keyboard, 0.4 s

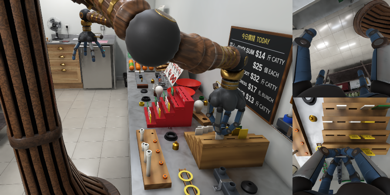R 307 431 696, 0 100 0, 77 0 -64, 6, tips 0 -13 178, 11 -2 178, -1 12 178, -13 1 178. L -413 324 1501, 0 100 0, 50 0 -87, 195, tips 0 110 179, 110 0 179, 0 -110 179, -110 0 179. Base. Camera 602, 1 39 92, 100 -2 0

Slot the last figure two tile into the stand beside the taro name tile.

R> a8 r41 w24 q5 x6 index 1 1 1 middle 0 2 1 ring -1 -1 1
